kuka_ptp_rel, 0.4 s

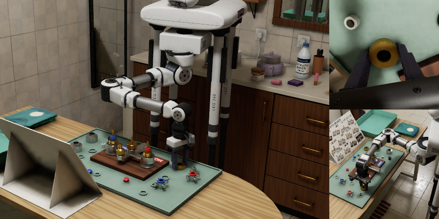R joints 39 86 -93 119 -95 89 21, 637 151 32, 0 0 -100, 86 -51 0, 45. Torso joints 606. Base. Camera 2271 661 935, -88 -31 -36, -35 94 3

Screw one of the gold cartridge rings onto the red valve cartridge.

PTP_REL {A1 0.27, A2 0.77, A3 0.96, A4 0.12, A5 1.15, A6 0.46, A7 -3.72}
GRIP(32.4)
